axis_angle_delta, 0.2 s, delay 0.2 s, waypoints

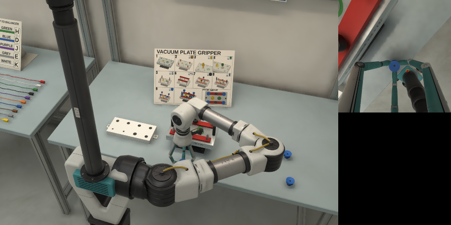R 395 -172 28, 0 0 -100, -99 -15 0, 25, tips 0 -20 197, 16 9 198, -16 9 198. Base. Camera -538 -441 1246, 69 24 -68, 31 -95 -2

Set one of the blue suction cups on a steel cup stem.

position: 0.0 0.0 2.0; rotation: 0.86 0.45 0.22 0.4; gripper: 1.0; thumb: 0.0 2.1 -0.7; index: -2.9 -1.7 -1.3; middle: 2.9 -1.7 -1.3
base: 0.0 0.0 0.0
